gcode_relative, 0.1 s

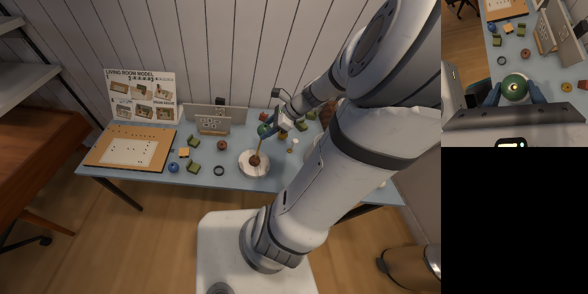R 424 -50 275, 16 48 -86, 95 -30 1, 54. Base. Camera -2 146 752, 60 -3 -80, -6 -100 0

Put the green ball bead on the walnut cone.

G91 G1 X0.0 Y0.1 Z-2.5 A0.0 B0.0 C0.0 S45.3
